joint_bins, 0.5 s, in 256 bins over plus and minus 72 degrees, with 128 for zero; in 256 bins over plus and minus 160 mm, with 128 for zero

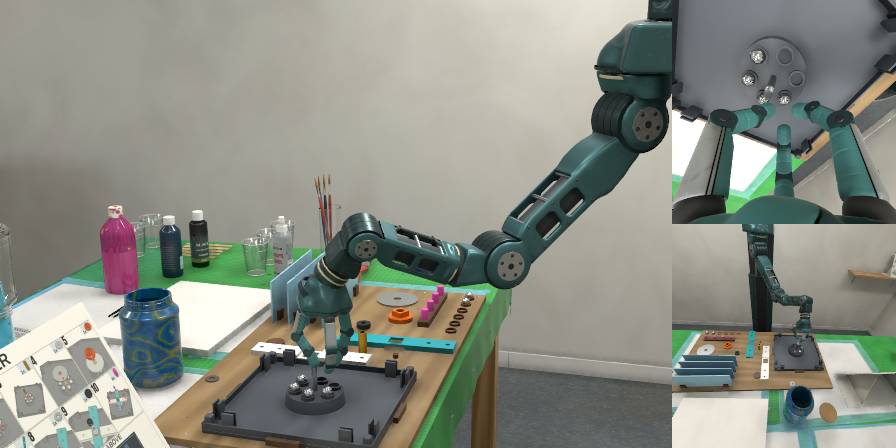R joints -38 42 71 -22 -79 -147, 554 315 114, 0 0 -100, -100 -3 0, 23, tips 0 -21 152, 17 10 153, -17 10 153. Torso joints 633. Base. Camera 5 1700 753, 34 -90 -25, -94 -35 -3

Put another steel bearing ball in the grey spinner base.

139 121 169 126 96 118 48 128 127 128 128 128 128 128 128 128 128 128 128 128
